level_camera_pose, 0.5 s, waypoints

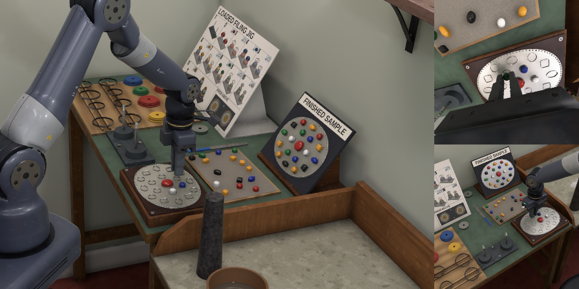R -39 906 1571, 0 100 0, 40 0 -92, 14. Camera 972, 3 47 88, 100 -7 0
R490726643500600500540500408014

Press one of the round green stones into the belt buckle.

R490729643500600500540500408000
